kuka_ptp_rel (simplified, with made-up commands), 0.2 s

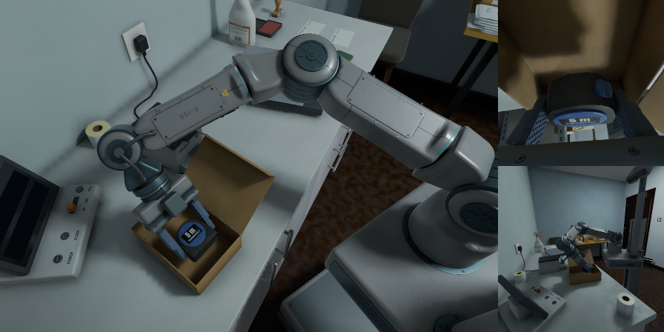R joints -18 71 68 72 151 -94 64, 334 442 65, -61 -19 -77, 29 -96 1, 68. Torso joints 547. Camera 63 499 625, 51 -35 -79, -56 -83 1

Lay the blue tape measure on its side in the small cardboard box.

PTP_REL {A1 -0.25, A2 1.60, A3 -1.12, A4 0.16, A5 -1.05, A6 1.57, A7 -0.74}
GRIP(57.6)
